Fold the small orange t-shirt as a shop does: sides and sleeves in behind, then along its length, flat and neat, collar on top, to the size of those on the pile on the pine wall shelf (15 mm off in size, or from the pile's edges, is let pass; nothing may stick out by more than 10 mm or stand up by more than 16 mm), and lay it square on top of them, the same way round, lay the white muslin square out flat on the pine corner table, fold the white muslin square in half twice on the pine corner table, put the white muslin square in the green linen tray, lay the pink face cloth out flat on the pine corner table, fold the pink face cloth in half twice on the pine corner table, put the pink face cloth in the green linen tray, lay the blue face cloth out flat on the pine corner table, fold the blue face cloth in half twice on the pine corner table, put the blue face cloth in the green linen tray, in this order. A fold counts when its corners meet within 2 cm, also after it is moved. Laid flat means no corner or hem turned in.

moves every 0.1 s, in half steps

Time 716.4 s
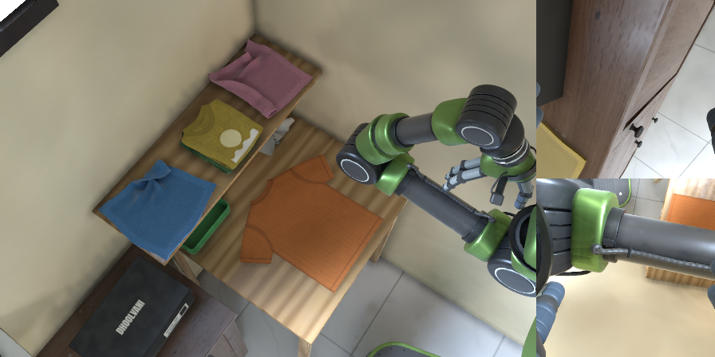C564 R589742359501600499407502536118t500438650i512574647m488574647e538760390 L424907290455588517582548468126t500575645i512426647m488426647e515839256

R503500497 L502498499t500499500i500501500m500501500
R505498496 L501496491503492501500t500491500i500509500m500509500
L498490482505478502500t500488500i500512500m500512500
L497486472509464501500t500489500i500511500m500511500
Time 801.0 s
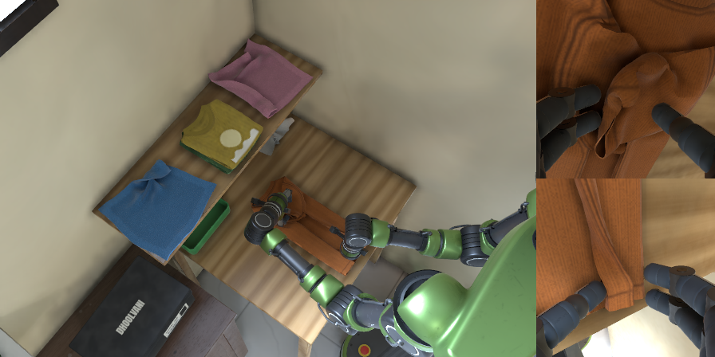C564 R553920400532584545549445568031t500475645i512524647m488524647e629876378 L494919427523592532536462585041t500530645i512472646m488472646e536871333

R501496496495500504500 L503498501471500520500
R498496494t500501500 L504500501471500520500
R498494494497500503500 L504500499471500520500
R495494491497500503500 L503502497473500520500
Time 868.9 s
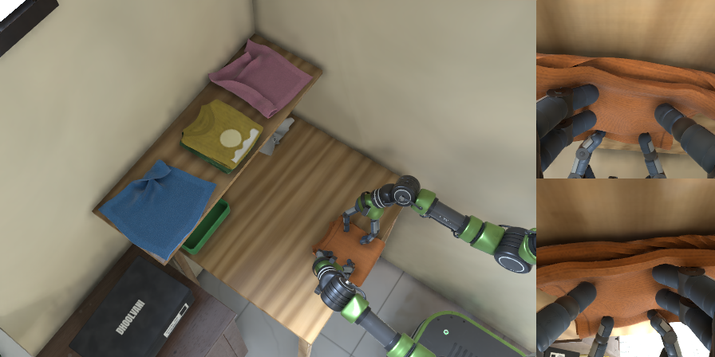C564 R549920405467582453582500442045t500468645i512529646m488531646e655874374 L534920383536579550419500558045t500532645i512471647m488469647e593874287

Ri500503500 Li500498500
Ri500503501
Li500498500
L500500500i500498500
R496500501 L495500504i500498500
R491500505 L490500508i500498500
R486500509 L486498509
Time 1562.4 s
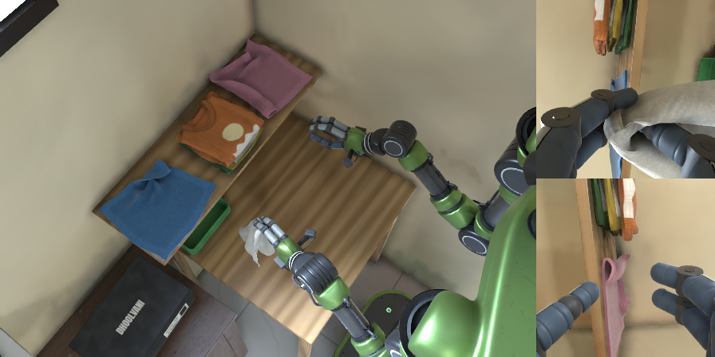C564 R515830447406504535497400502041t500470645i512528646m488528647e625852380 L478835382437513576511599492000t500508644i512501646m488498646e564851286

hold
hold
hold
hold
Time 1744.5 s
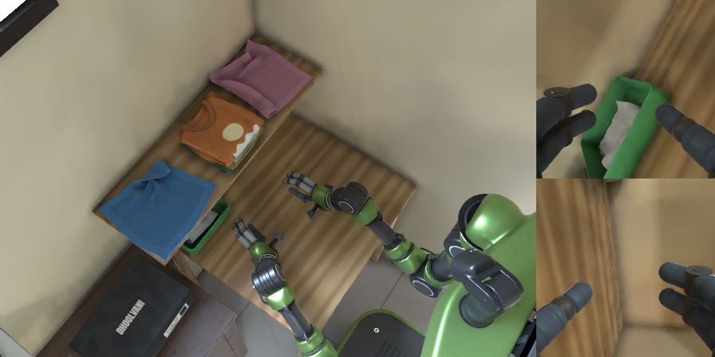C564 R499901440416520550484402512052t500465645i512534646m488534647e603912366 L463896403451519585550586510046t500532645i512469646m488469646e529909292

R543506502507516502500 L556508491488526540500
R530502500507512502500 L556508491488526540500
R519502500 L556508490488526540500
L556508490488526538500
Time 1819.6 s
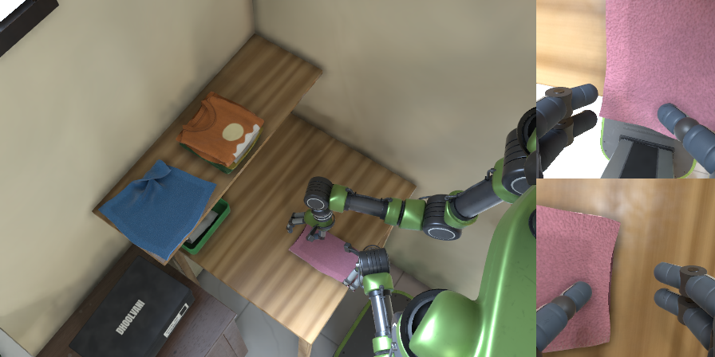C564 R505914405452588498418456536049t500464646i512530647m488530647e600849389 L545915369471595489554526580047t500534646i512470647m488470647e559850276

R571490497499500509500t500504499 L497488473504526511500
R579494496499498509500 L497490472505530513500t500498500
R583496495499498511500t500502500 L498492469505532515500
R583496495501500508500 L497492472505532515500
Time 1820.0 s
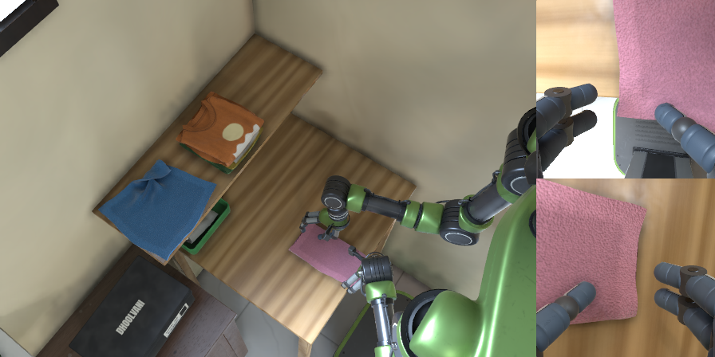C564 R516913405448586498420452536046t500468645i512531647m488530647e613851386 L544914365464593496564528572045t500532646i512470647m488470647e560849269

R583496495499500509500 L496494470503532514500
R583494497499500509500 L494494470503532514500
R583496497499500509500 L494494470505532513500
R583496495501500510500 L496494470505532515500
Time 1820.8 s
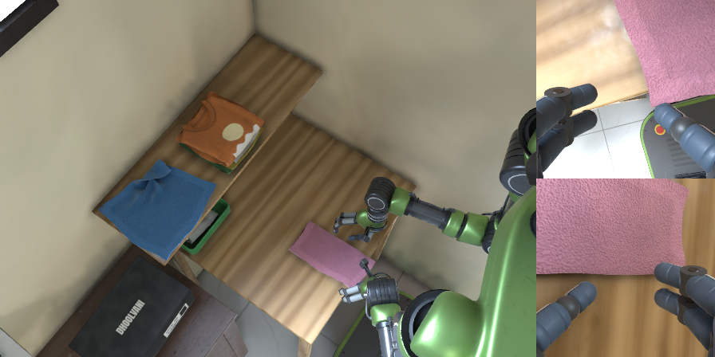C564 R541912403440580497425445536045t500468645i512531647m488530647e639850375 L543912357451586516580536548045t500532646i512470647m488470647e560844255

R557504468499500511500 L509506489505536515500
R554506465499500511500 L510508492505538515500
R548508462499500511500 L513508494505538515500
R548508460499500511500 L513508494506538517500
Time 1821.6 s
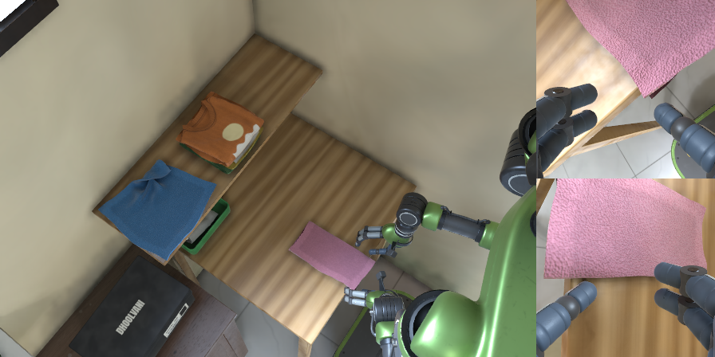C564 R557914392431572496432437536045t500468645i512531647m488530647e659842366 L546914355449575541585550516045t500532646i512470647m488470647e556840247

R548510460499500511500 L513508495506538517500
R548510460499500511500 L513510495505538515500
R545510464499500511500 L511512494505538515500
R537512466498500511500 L508512497505538515500
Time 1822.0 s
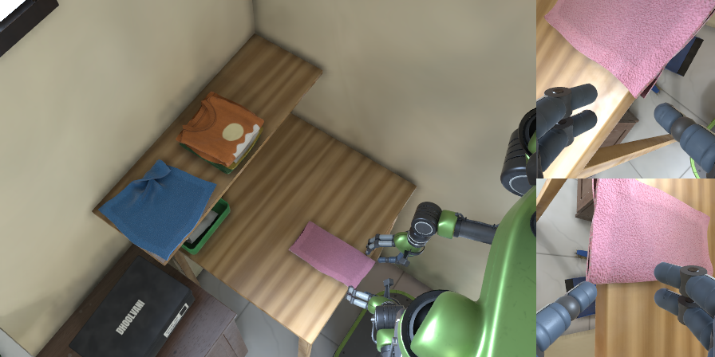C564 R564915385427568496435433536045t500468645i512531647m488530647e669837364 L548915355452570553582557500045t500532646i512470647m488470647e555838244

R525514475498500511500 L505514502505538515500
R514518480499500511500 L504518505505538515500
R504522488499500511500 L503524508503536516500
R495524491499500511500 L499526511503536516500
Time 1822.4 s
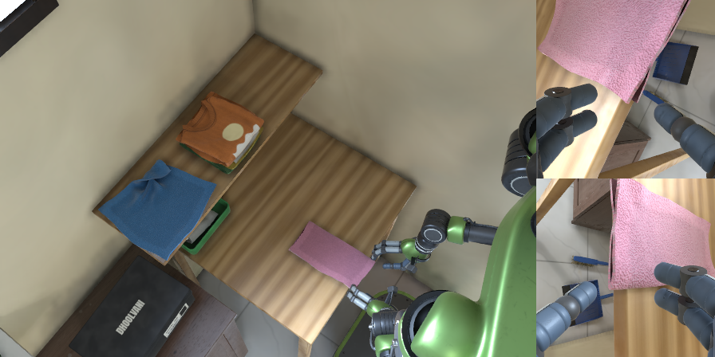C564 R567918382423564496439429537045t500468645i512531647m488530647e673835364 L549918355459564564576564485045t500532646i512470647m488470647e557837243

R490526495499498511500 L498526513505536515500
R486526496499498511500 L496526514505536515500
R486526496499500511500 L498526513505536515500
R486526496499500509500 L498526513505536515500
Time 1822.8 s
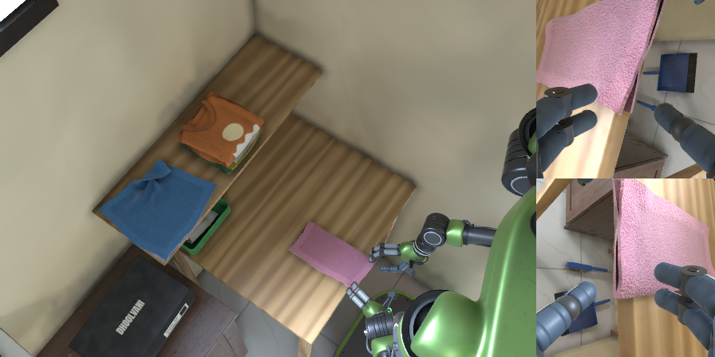C564 R565922381419559495444426537045t500468645i512531647m488530647e672836365 L549922358467559573566570473045t500532646i512470647m488470647e562838245

R486528496499500509500 L496526514505536515500
R487526498499500509500 L496526514505534515500
R491518499 L497518510504524511500
hold
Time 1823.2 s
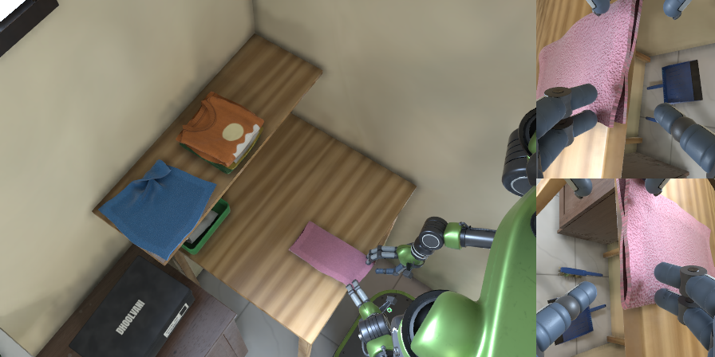C564 R563926380417555495447424537045t500468645i512531647m488530647e670837366 L548926360476555580554576464045t500532646i512470647m488470647e567840248

hold
hold
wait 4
R498502501 L499500503
hold
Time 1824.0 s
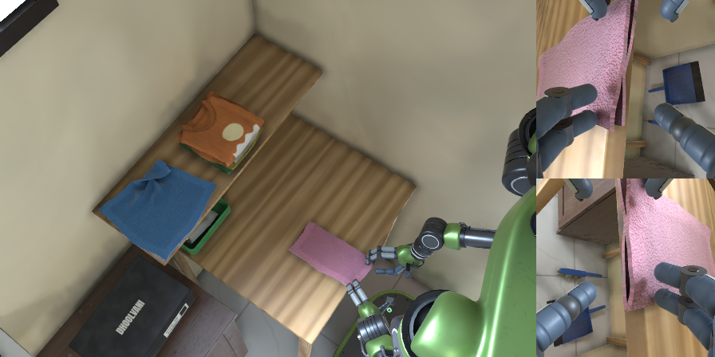C564 R563926380416555495448423537045t500468645i512531647m488530647e670837366 L548926360477554581553577463045t500532646i512470647m488470647e568840248

hold
hold
R491500505 L492500507
R485500511 L483500512
R480500515 L477500518
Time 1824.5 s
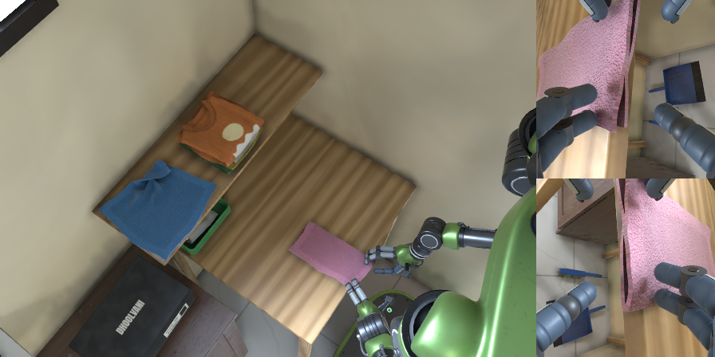C564 R562926381416555495447423537045t500468645i512531647m488530647e669838366 L547926361477554581553577463045t500532646i512470647m488470647e569841250

R476500517 L475500519
R476500517 L474500522
R478498516 L475498521
R483492512 L482494515
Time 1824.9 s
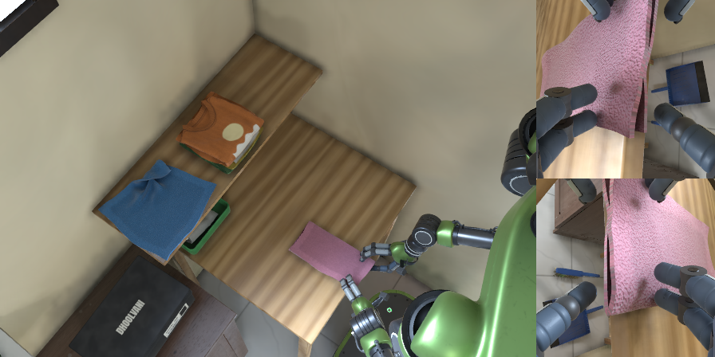C564 R558926384416555495448424537045t500468645i512531647m488530647e665840365 L543926364477554581553577463045t500532646i512470647m488470647e571842254

R490486508 L488488508
R495482504 L493482504
R498480501 L497478503
R498478501 L499478503
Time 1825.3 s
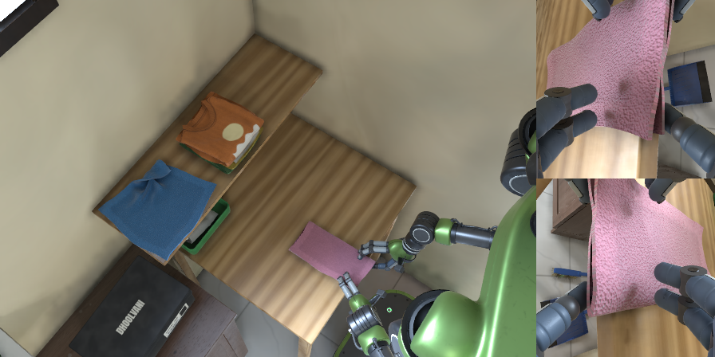C564 R557924385417555495447424537045t500468645i512531647m488530647e665840365 L542924365477554581553577463045t500532646i512470647m488470647e572842254

R498476501 L499476503
R496478501 L498478501
R497478503 L496478501
R497480503 L496478501
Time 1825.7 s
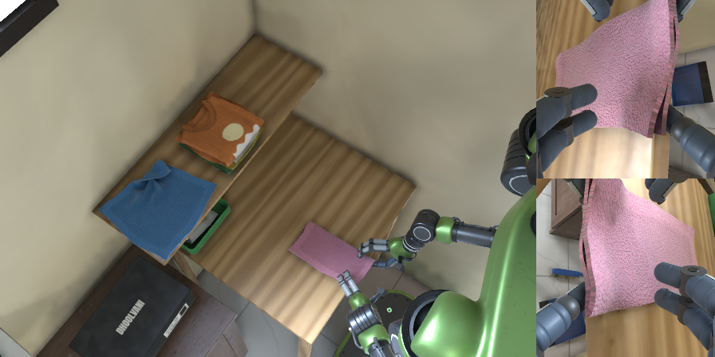C564 R556921385417555495447424537045t500468645i512531647m488530647e666839365 L542920366477555581553577463045t500532646i512470647m488470647e573842254

R497482503 L497478503
R496486501
hold
hold
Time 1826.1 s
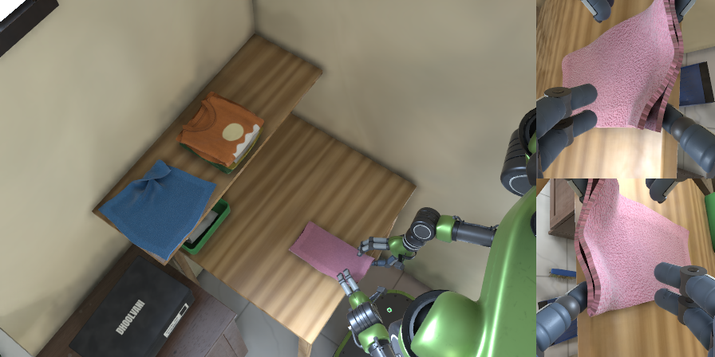C564 R556918385416555495447424537045t500468645i512531647m488530647e666839364 L541918366477554581553577463045t500532646i512470647m488470647e573842253

hold
hold
R502502499t500505500i500495500m500495500 Lt500495500i500505500m500505500
R504504499 L502502499
R506506498t500505500i500495500m500495500 L503504497t500495500i500505500m500505500
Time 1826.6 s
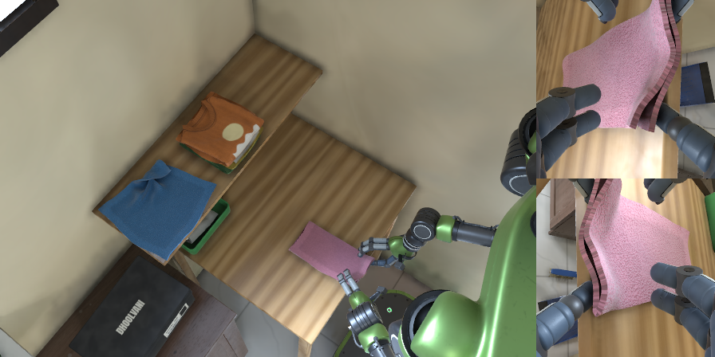C564 R556918385416555495447423537038t500472645i512527647m488527647e666839364 L541918366477554581553577463037t500528646i512473647m488474647e573842253

R505506496t500505500i500495500m500495500 L505506496t500495500i500505500m500505500
R503506497t500505500i500495500m500495500 L505506496t500495500i500505500m500505500
R503506497t500505500i500495500m500495500 L505506496t500495500i500505500m500505500
R503506497t500505500i500495500m500495500 L505508496t500495500i500505500m500505500
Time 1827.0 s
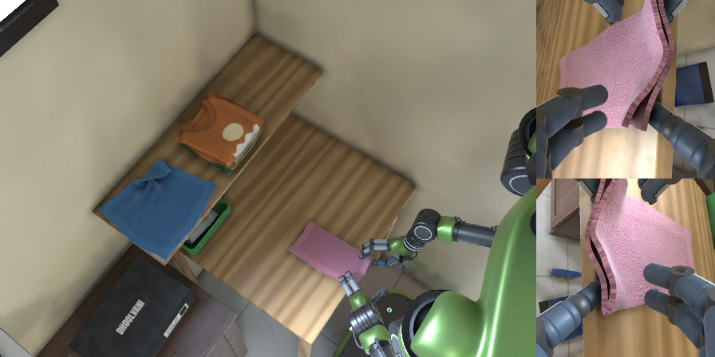C564 R557919384416555495448423537027t500477645i512522647m488521647e666839365 L542919365477554581553577463026t500522646i512478647m488479647e573841253

R505506496t500505500i500495500m500495500 Lt500495500i500505500m500505500
R505506496t500505500i500495500m500495500 L503506497t500495500i500505500m500505500
R505506496t500505500i500495500m500495500 L503506497t500495500i500505500m500505500
R506506498t500505500i500495500m500495500 L505506496t500495500i500505500m500505500
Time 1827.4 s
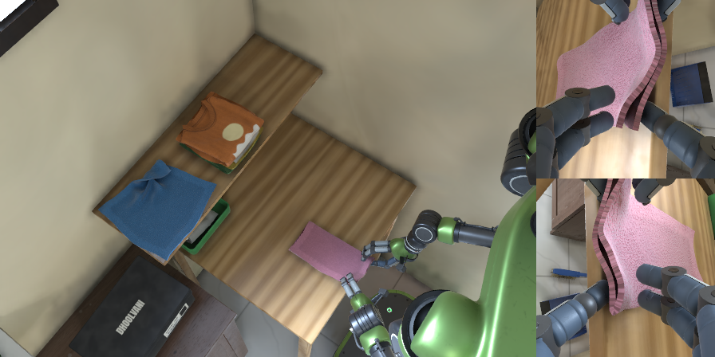C564 R558920384416555495447424537016t500483645i512516647m488516647e667839365 L543920365477554581553577463015t500517646i512484647m488484647e573841252

R506506498t500505500i500495500m500495500 L506506498t500495500i500505500m500505500
R504506499t500505500i500495500m500495500 L506506498t500495500i500505500m500505500
R503506497t500505500i500495500m500495500 L504506499t500495500i500505500m500505500
R503506497t500505500i500495500m500495500 L503506497500502500500t500495500i500505500m500505500
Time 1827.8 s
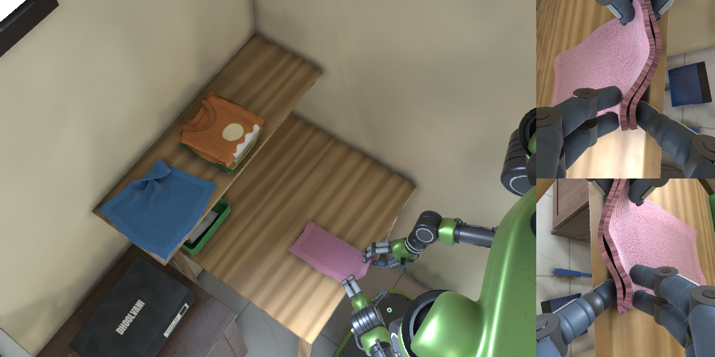C564 R558921384416555495448423537006t500488646i512512647m488511647e667839365 L543921365477554581553577463006t500512646i512488647m488489647e572841252

R505506496t500505500i500495500m500494500 L503506497t500494500i500505500m500505500
R505506496t500506500i500494500m500494500 L503506497t500494500i500506500m500506500
Rt500506499i500493499m500493499 L504506499t500493499i500507499m500506499
Rt500502499i500492499m500492499 L504504499t500498499i500508499m500507499
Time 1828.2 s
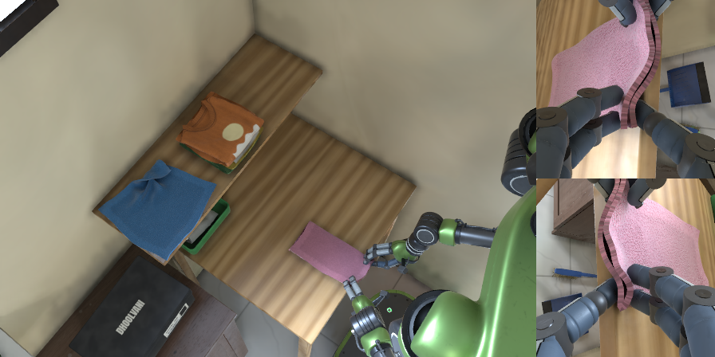C564 R559922383416555495448423537003t500489647i512509648m488509648e667838365 L544922364478554581552577463002t500510648i512490649m488492648e572841252

Ri500494498m500491498 Li500505498m500508499
R500502500t500510496i500493497m500492497 Lt500490496i500508497m500507497
Rt500516494i500490495m500490495 Lt500485494i500511495m500509495
Rt500520491i500487494m500487493 Lt500486495i500509496m500507496
Rm500487493 Lt500488495i500508496
Lm500507497
Li500509496
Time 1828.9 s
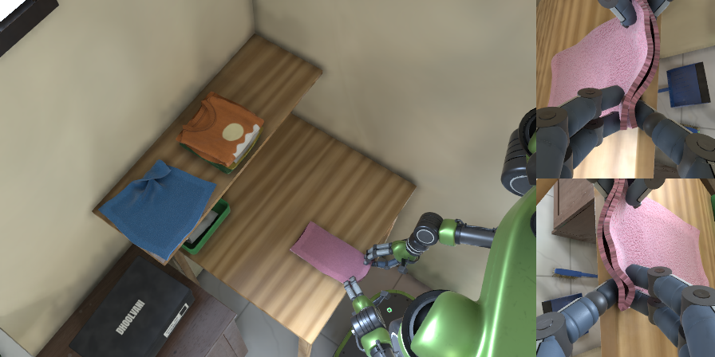C564 R559922383416555495448423537001t500490647i512508648m488508648e667838365 L544922364478554581552577463001t500510647i512490648m488493647e572841252

hold
Lt500488495i500510496
Lm500508496
hold
R500498500 L498498501t500487495m500509496
R498496501 L496494501i500511496
R495490504499500498500 L495490504499500498500t500487494
R493488504 L493488504497500497500
R490484508497500497500 L492486507t500487494
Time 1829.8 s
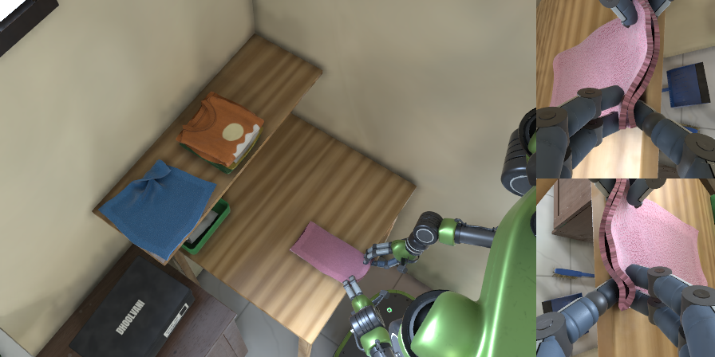C564 R558921383417555495447424537001t500490647i512508648m488507648e667838365 L543921364478555581553576462001t500509647i512490648m488493647e572841252

R490484508t500517492 L490484508497500497500i500512495m500510496
R486482509497500497500 L488482508497500497500t500486494
R487482511496500495500 L486482509497500497500
R483482512 L482482510496500495500
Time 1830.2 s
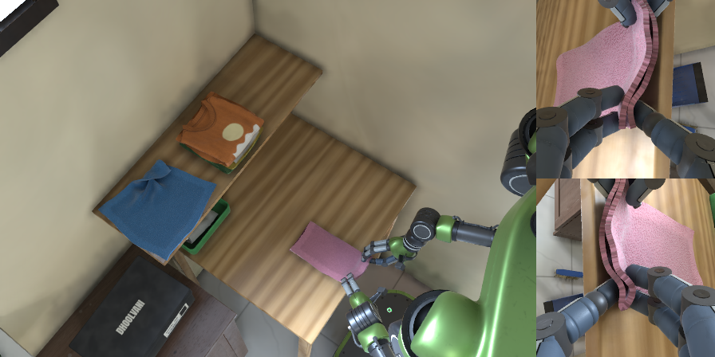C564 R557919384418556494446425539000t500490647i512508648m488507648e665839364 L542918366479557580554575461001t500509647i512490648m488493647e574842254

R482480515496500495500 L481480513496500495500m500511496
R478478516496500495500 L480480515496500495500
R476476517496500493500 L478478516496500493500t500485493i500513495m500511495
R476476517496500493500 L475476519496500493500
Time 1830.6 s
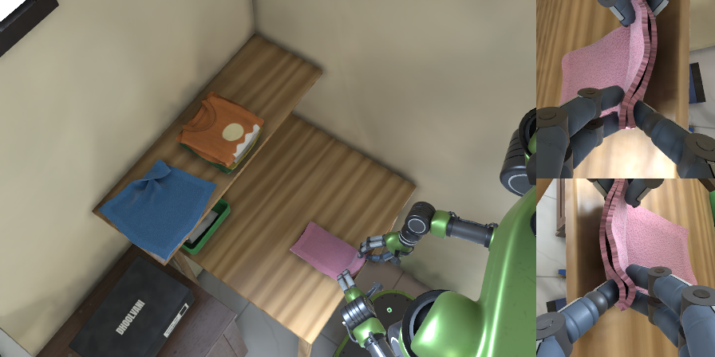C564 R554916386419558493444427540000t500490647i512508648m488507648e662841364 L539916367481559579556573460000t500509647i512490648m488493648e575843257

R472474518496500493500 L472472518496498493500
R470472519495498491500 L471472520496500493500m500511495
R469470521493500492500 L469470521495500491500t500484492i500513494
R468468524493500492500 L467468522493500492500
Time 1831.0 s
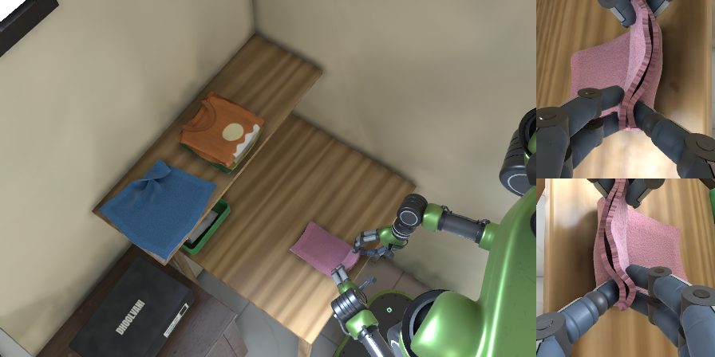C564 R550912389422561491441431542000t500490647i512508648m488507648e657843365 L535912370483561577559569458000t500509647i512491648m488493647e575845263

R466466524493500492500 L466466524492500490500i500514494m500512495
R466464524494500489500 L466466524492500490500
R464464525494500489500 L466464524492500490500t500483492
R464464525492500490500 L464464525492500490500
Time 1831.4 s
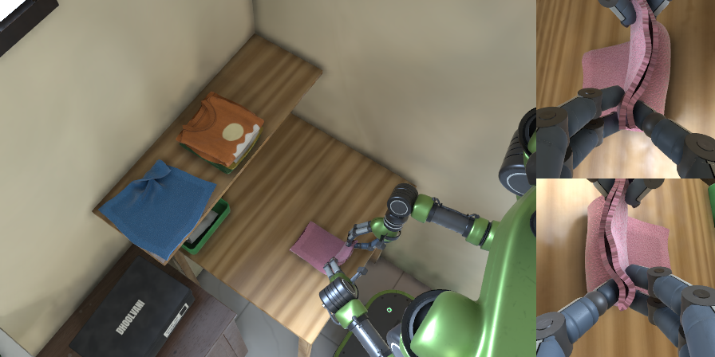C564 R544906393425565488437436545000t500490647i512508648m488507648e650846368 L529906374487566574563564455000t500509647i512491648m488493647e573848270

R462468526492500490500 L464468525492500490500
R462472526492500490500 L462474526492500490500
R462484526492500490500 L462486526492500490500
R462498526492500490500 L464496525494500489500
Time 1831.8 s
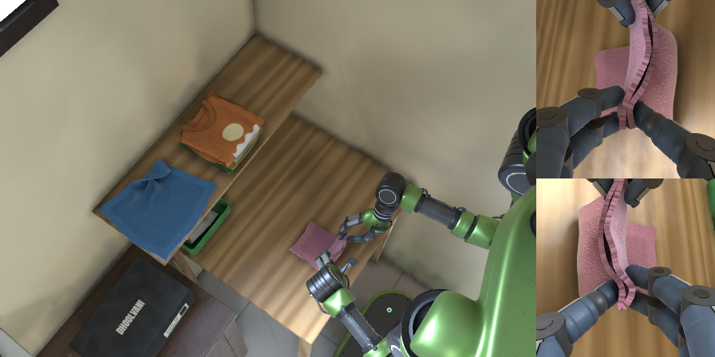C564 R538902397429569486434442547000t500490647i512508648m488507647e641849372 L523902378490569572566558453000t500509647i512491648m488493647e569850278

R463510523492500490500 L466510524495500491500
R463518523494498489500 L465518522493500492500
R467524522495500491500 L467524522493500492500
R469526521495500491500 L467524522493500492500
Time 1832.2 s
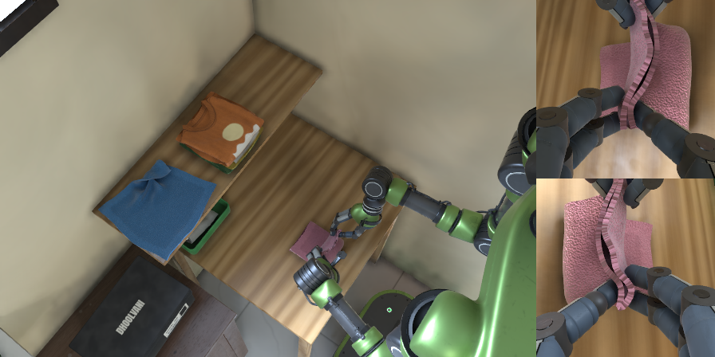C564 R532904401433572483431447549000t500490647i512508647m488507647e632851377 L518904382494572569569553451000t500509647i512491648m488493647e564851286

R471524520495500491500 L471524520495500491500
R471522520496500493500 L472524518496500493500
R474522517496500493500 L476522517496500493500
R476520517496500495500 L477520514
